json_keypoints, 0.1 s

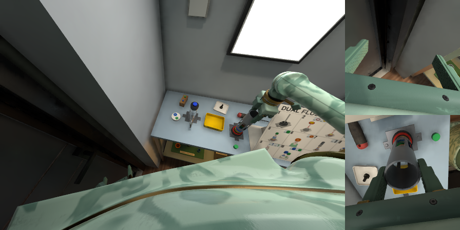R 306 -471 185, 0 1 -100, -90 44 1, 51. L 211 241 24, 76 20 -61, 25 -97 0, 110. Base. Camera 92 -15 671, 53 -11 -84, -21 -98 0
{"right": {"points": [306.6, -471.5, 305.3, 337.9, -486.3, 185.1, 274.5, -455.3, 185.5]}, "left": {"points": [119.3, 217.1, 97.3, 227.3, 178.6, 23.3, 194.4, 304.4, 24.0]}, "base": [0.0, 0.0, 0.000]}

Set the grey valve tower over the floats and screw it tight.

{"right": {"points": [305.6, -471.3, 285.0, 333.2, -484.3, 164.9, 277.5, -457.2, 165.1]}, "left": {"points": [119.2, 217.1, 97.2, 227.2, 178.6, 23.2, 194.3, 304.4, 23.9]}, "base": [0.1, -0.1, 0.000]}
